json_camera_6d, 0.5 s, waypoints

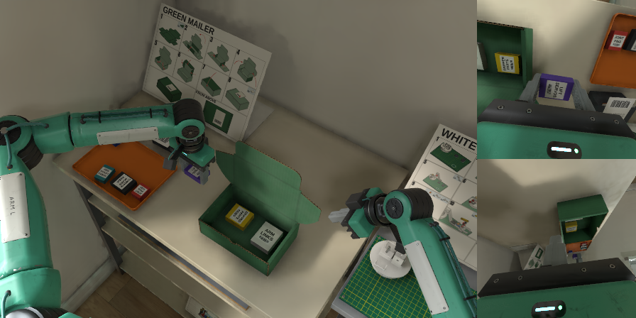R 227 135 1073, -51 20 84, -59 63 -50, 0. L -115 37 1199, -1 61 79, -79 -49 37, 55. Base. Camera 1896, 0 -62 -78
{"right": {"position": [0.227, 0.135, 1.073], "rotation": [0.633, 0.747, 0.203, -0.586, 0.634, -0.505], "gripper": 0.000}, "left": {"position": [-0.115, 0.037, 1.199], "rotation": [-0.619, 0.617, -0.485, -0.785, -0.494, 0.374], "gripper": 0.055}, "base": [0.000, 0.000, 0.000]}

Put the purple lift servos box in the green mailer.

{"right": {"position": [0.227, 0.135, 1.072], "rotation": [0.633, 0.747, 0.203, -0.587, 0.634, -0.504], "gripper": 0.000}, "left": {"position": [-0.007, 0.104, 1.181], "rotation": [-0.584, 0.638, -0.501, -0.812, -0.465, 0.353], "gripper": 0.045}, "base": [0.000, 0.000, 0.000]}
